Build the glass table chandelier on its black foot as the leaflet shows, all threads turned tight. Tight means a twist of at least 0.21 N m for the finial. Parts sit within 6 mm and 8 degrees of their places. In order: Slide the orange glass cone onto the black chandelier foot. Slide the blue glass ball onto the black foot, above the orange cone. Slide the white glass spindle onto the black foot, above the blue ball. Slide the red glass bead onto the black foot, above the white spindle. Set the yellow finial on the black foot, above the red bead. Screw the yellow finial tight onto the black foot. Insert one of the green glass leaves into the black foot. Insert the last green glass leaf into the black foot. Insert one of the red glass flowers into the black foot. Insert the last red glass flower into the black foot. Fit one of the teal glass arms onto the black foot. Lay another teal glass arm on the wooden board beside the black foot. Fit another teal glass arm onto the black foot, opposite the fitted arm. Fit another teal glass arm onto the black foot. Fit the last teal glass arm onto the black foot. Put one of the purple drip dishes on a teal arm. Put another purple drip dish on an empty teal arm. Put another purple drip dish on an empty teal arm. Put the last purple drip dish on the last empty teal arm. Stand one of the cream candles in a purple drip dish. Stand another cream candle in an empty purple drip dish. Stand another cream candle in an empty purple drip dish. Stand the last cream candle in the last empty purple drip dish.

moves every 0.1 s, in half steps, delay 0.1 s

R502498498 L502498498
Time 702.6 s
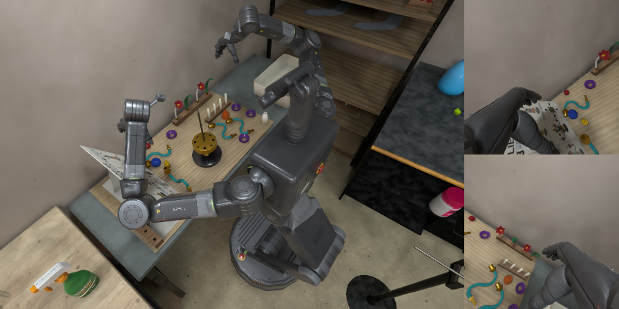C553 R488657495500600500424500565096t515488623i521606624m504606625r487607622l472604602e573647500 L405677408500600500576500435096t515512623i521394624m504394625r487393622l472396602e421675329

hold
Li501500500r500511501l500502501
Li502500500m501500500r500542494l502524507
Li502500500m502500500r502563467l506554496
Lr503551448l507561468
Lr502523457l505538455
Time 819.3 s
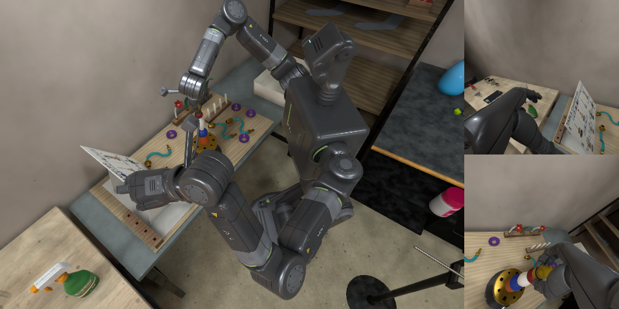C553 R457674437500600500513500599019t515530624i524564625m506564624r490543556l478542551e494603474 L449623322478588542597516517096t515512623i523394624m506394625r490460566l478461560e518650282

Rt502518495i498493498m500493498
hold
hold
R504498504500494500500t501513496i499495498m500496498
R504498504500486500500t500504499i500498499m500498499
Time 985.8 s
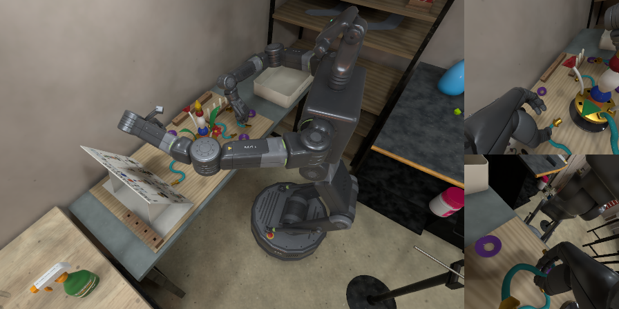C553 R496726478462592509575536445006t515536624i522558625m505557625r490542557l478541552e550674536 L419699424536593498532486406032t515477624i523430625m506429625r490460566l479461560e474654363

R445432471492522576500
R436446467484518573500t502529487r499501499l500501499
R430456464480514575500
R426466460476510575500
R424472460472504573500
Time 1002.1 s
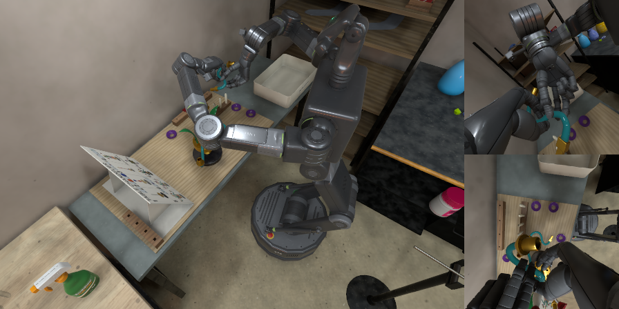C553 R485672478415543470539590521018t515530625i524563626m507564625r490540566l478539559e559645544 L480672484523593528434536434007t516464624i525444626m507441625r490457557l480462554e475654387

Rt500505500i500493500m500495500
Rt500505500i500493500m500495500
Rt500505500i500493500m500495500
Rt499500500i500498499m500494500
Rt500506498i499494498m499497499
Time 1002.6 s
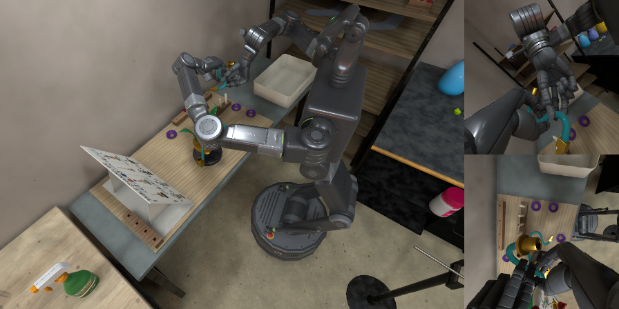C553 R485672478415543470539590521010t515532625i524557626m507557626r490540566l478539559e560645544 L480672484523593528434536434007t516464624i525444626m507441625r490457557l480462554e475654387

Rt501518493i498490496m499493496r500501498l500500498
Rt503529488i497485494m499490494r500500497l501500497
Rt504531486i496483493m499487493r500500497
Rr500500497l501501497
Rr500500497
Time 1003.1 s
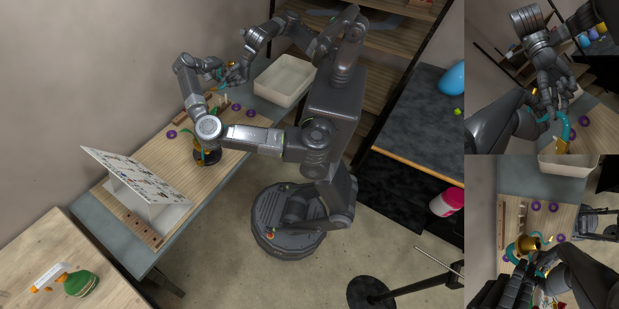C553 R485672478415543470539590521007t515535624i524557626m506557625r490540563l479540556e559645544 L480672484523593528434536434007t516464624i525444626m507441625r490457557l480462554e475654387

Rt503529487r500500497l500500498
Rr500500497l500500498
Lt503478491i497512495m499511495l499500500
Rr500501497l500501498 Lt501492498i499504499m500504499l499500500
L502496496t500501500i500499500m500499500l501500500
Lt500501500l501500500
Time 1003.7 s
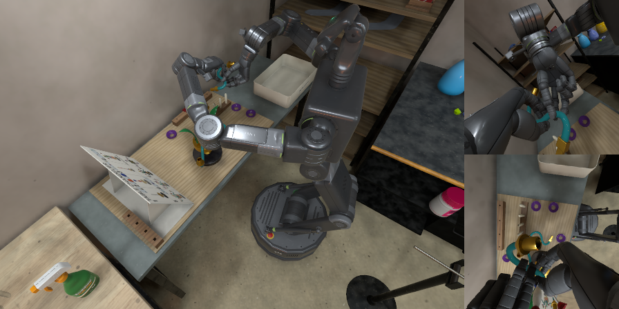C553 R485672478415543470539590521007t515535624i524557626m505557625r490541558l478541553e559645544 L480672484523593528434536434008t516465625i526443626m508441626r490457556l479462554e475654387

Rr500501499l500501499 L500494496t500501499i500498499m500498499
L498486494t500502500i500498500m500498500
L496476492t500505500i500493500m500495500r500501501l500500501
Rr500501499 L495462486t499509500i499489500m499491500r500500503l500500503
L491450482t499507500i499492500m499494500r500501504
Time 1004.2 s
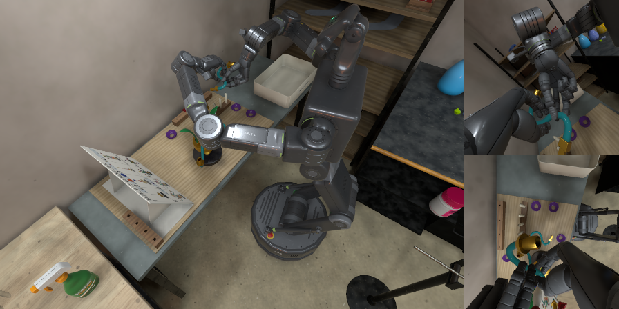C553 R485672478415543470539590521007t515535624i524557626m505557625r490542557l478542551e559645544 L479668483523593528434536434018t516470625i525438626m508436625r490457557l479462554e475652386

L489444481i499496500r500501503
L489450483t500501500i499499500r500503504l501500501
L495468490r500502504l500500501
L498486494r500502503
Lr500500502l500499501
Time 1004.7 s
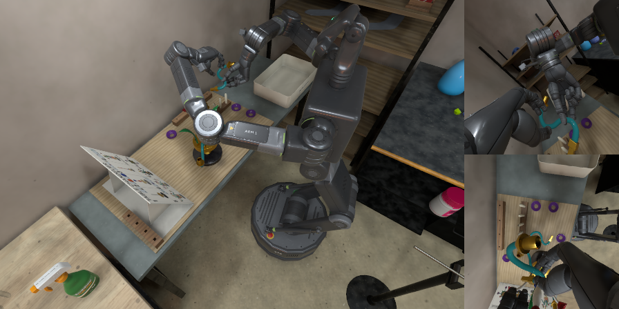C553 R485672478415543470539590521007t515535624i524557626m505557625r490542556l478542551e559645544 L477658480523593528434536434029t515475625i524431626m507431625r490460563l479462558e476647386

Lr500500502
Ll501499501
hold
Ri496482492r499501499 Ll500500501
R511502483497512490500 L499498474508498496500l500500501e492510470
R526510457489538471500 L491496433525496489500e484542415
R535518434482558459500 L485500399537494488500e489566371
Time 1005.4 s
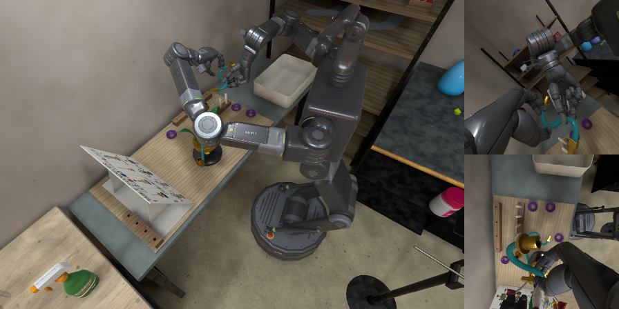C553 R488673475416550478548587512007t515535624i524557626m505557625r490543556l478542551e555643541 L476657475525590535436543436029t515475625i524431626m507431625r490460566l479461559e474650378

R536524424476564457500 L488508385539490490500e501576360
R532522426472564459500 L498512390536486496500e515566363
R531528434466564462500 L505524400530482502500e531564365
R523528435462564468500 L505528404526480507500e543552372
R513530437457564472500 L501530406521480511500e554538375
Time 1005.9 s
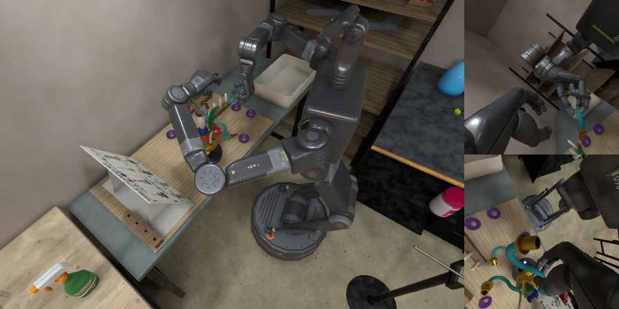C553 R496682457435576505567560457007t515535624i524557626m505557625r489543556l478542551e541644530 L474662448519575564444562444029t515475625i524431626m507431625r490460566l479461560e479667341

R499534436455564478500 L497532408517480515500e560526387
R487538437453564484500 L493534408511480521500e566510393
R475542447450564489500 L490532413507482522500
R462544460448564493500e513560515 L492526425503484524500
R449546473448564499500 L495518450499490518500
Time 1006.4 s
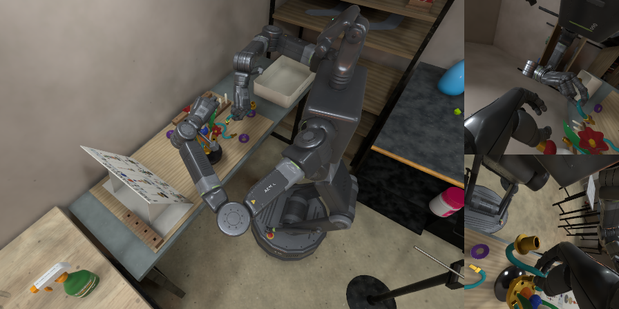C553 R490694441450587502528518406007t515535624i524557626m505557625r489543556l478542551e539657530 L471670424492569572443556440029t515475625i524431626m507431625r490460566l479461560e496669315

R443546483452562508500 L499508478
R442546491464546508500 L502502496498500502500
R446540495480524507500 L502498502
R458528498
hold
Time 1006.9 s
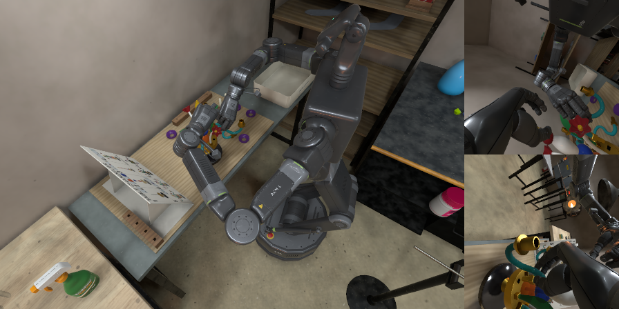C553 R477704438447585497501497400007t515535624i524557626m505557625r489543556l478542551e541670529 L470671422490569572442555439029t515475625i524431626m507431625r490460566l479461560e499668312

hold
hold
hold
hold
R502498502
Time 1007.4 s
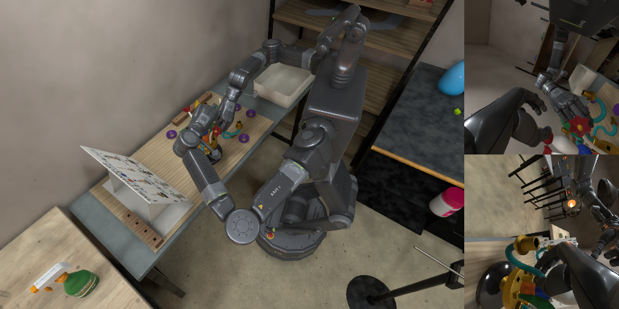C553 R477704439446584497501497400007t515535624i524557626m505557625r489543556l478542551e541670529 L470671422490569572442555439029t515475625i524431626m507431625r490460566l479461560e499668312

L502498502
L502498504
hold
L504498504
L504498502
